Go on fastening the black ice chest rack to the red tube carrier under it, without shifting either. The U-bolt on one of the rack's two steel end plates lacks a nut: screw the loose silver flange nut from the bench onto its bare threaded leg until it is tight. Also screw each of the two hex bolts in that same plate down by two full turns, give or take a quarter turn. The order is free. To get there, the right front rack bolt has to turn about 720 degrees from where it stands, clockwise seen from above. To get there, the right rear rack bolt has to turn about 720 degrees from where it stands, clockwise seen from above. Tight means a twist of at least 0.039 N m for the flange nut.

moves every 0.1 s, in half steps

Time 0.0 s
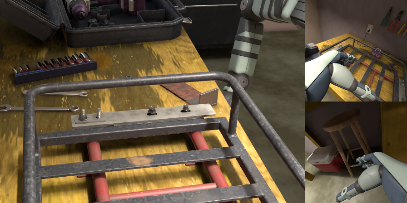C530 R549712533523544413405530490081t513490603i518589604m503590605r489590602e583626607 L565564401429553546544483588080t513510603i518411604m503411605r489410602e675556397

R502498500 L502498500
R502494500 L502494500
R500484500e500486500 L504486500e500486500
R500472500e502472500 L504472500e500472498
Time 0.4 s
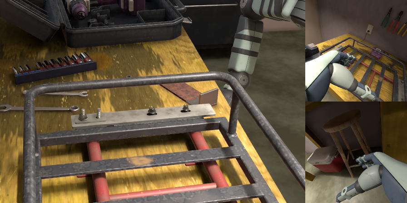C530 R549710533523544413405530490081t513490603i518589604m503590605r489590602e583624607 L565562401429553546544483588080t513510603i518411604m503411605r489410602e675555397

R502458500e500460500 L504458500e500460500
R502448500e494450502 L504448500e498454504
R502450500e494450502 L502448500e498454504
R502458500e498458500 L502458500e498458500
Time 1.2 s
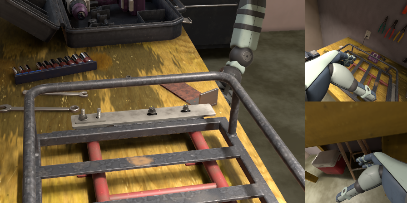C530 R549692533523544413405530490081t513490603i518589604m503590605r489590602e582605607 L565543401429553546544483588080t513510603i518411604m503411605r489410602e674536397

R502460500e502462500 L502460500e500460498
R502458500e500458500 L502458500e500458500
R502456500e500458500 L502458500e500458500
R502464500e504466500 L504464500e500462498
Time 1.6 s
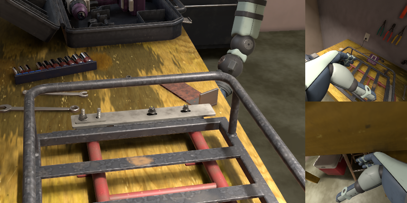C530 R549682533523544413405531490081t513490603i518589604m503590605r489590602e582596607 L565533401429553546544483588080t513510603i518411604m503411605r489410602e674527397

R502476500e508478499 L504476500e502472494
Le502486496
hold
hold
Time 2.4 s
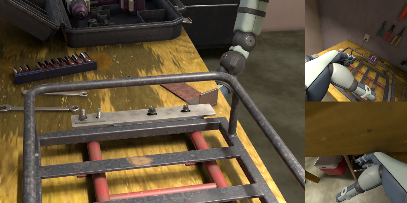C530 R550680533523544413405531491081t513490603i517587605m503589605r489590602e583594607 L565532401429553546544483588080t513510603i518411604m503411605r489410602e675523397

Ri498502499m500474495r500479500
Rm501455478r501454487
Ri498502499m502457461r502450465
Ri498503499m501475464r502468455
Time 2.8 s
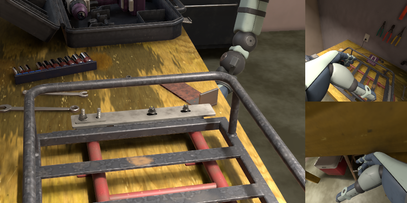C530 R550680533523544413405531491063t513490603i515586605m504545584r490544589e583594607 L565531401429553546544483588080t513510603i518411604m503411605r489410602e675523397

Ri498503499m501492480r501490469
Ri498503499m500499493r501499486
Rr500500495
hold
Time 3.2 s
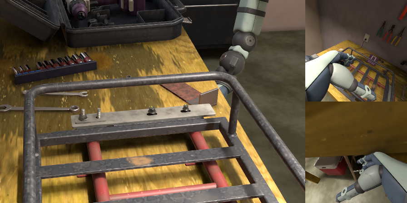C530 R550680533522544413405530491061t513489603i512588604m505537563r492534556e583593607 L565532401429553546544483588080t513510603i518411604m503411605r489410602e675523397

Ri500502499r500500499e478494494
Re463492489
Re461490489
Re463492487
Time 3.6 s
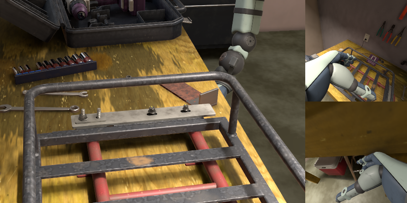C530 R549680533522544413405530491060t513489603i512586605m505537563r492534555e578592606 L565532401429553546544483588080t513510603i518411604m503411605r489410602e675523397

R498496498i501505498e469494488
Re477496490
Ri501506498e479498490
Ri501506498e477494490
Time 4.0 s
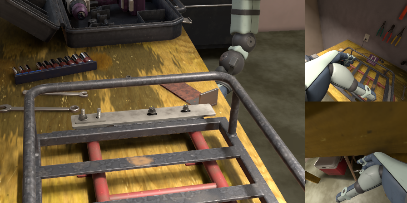C530 R549680533523544413405531491061t513489603i512588604m505537563r492534555e572591603 L565532401429553546544483588080t513510603i518411604m503411605r489410602e675523397

Ri501506498e477498488
hold
R500494502t500503501i500497501e486498493
R508490507t500506501i500493502
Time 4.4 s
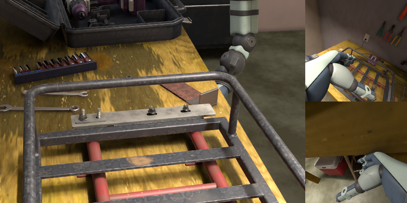C530 R550680533522544413405531491061t513490603i513590603m505537563r492534555e569591602 L565532401429553546544483588080t513510603i518411604m503411605r489410602e675523397

R519488511t500509501i500489502
R531486516t500511500i500489501 L504498500
R535480519t500511500i500489500
R535472519t500511500i500490500
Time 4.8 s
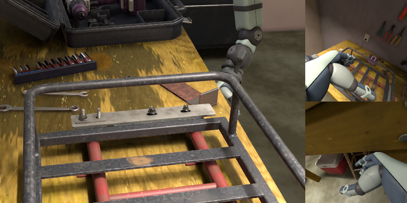C530 R556676537523544413405530491039t513504604i512574605m505537563r492534555e568588602 L565531401429553546544483588080t513510603i518411604m503411605r489410602e675523397

R533462518t500511500i500489500
R529452518t500511500i500489500
R523442516t500503500i500495500
R517432513t500510499i501490499m501500498r500500499
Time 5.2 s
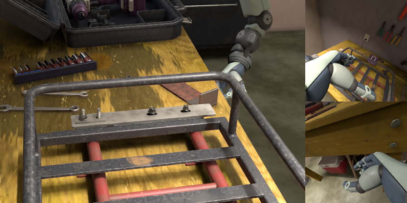C530 R561666540523544413405530491024t513514605i513564605m505537563r492534555e564579601 L565531401429553546544483588080t513510603i518411604m503411605r489410602e675523397

R513426511t500498500i500499500m501500500r500499500
R507422511t500501500i500497500
R501418508t500502500r500500501e466438469
R498416506t501514497i501487497m500500499r500501499e468434466
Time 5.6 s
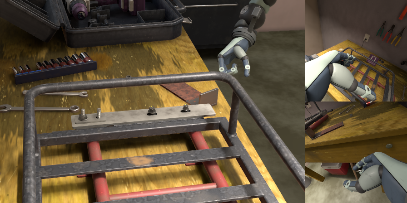C530 R562649543523545413405531491020t513516604i513560605m506537563r492533555e556566595 L565531401429553546544483588080t513510603i518411604m503411605r489410602e675523397

R496418504t500501500i500499500m499500500r500501500e476432466
R494418504t500499500i500501500e486428467
R488420501498498500500t499496501i499506501e498420468
R480422497e507412464
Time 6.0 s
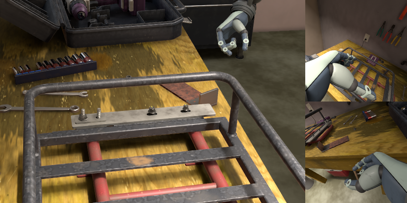C530 R559629544523544413405530490016t513519604i513559605m505537563r492534555e553549588 L565531401429553546544483588080t513510603i518411604m503411605r489410602e675523397

R473424492502498504500e517406459
R465428487507494509500e518406447
R455434483513490515500
R446442476518486521500
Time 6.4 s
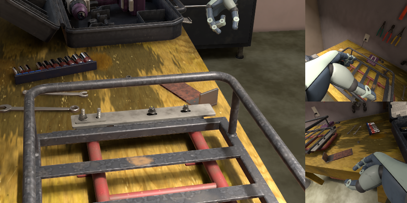C530 R550615541523553418404523487017t513519604i513560605m505537563r492534555e556529576 L565531401429553546544483588080t513510603i518411604m503411605r489410602e675523397

R438454469522486524500
R434464465524486524500
R432474465522484524500
R430480465522484524500
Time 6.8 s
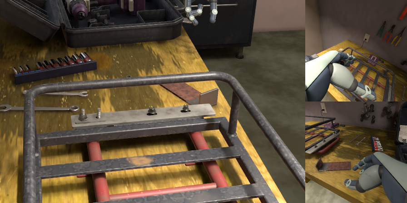C530 R535608533521570432403509478017t513519604i513560605m505537563r492534555e558517558 L565532400429553546544483588080t513510603i518411604m503411605r489410602e675523397

R431486463522486524500
R431490463524486524500
R431494463524486526500
R433498463522484526500
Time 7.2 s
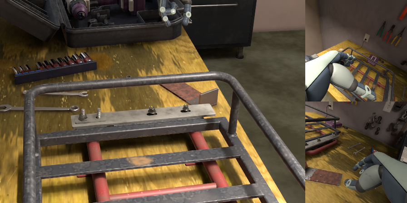C530 R519607525514585449406496468017t512519604i513560605m505537563r492534555e558514543 L565532401429553546544483588080t513510603i518411604m503411605r489410602e675523397

R438502465522484524500e489510439
R444504468522486524500e489514439
R450508472522486524500
R456510475522484526500
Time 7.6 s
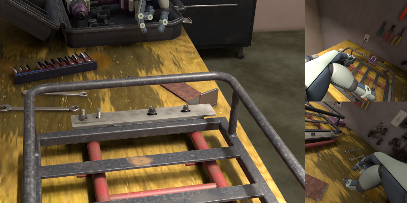C530 R506609519503594465412486455017t512519604i513560605m505537563r492534555e555517530 L565532400429553546544483588080t513510603i518411604m503411605r489410602e675523397

R461512479524484526500
R467512482524486524500
R471512482522486522500
R477510486518488521500
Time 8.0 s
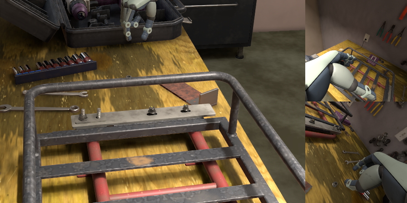C530 R498612515489598482421480442017t512519604i513560605m505537563r492534555e555520521 L565531400429553546544483588080t513510603i518411604m503411605r489410602e675523397

R483508491515490517500
R486506493509494509500
R490504495
R496502500500500502500
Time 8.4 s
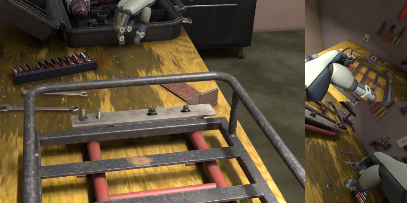C530 R495613513484598487424479438017t512519604i513560605m505537563r492534555e554522518 L565531400429553546544483588080t513510603i518411604m503411605r489410602e675523397

hold
hold
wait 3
R504496502
hold
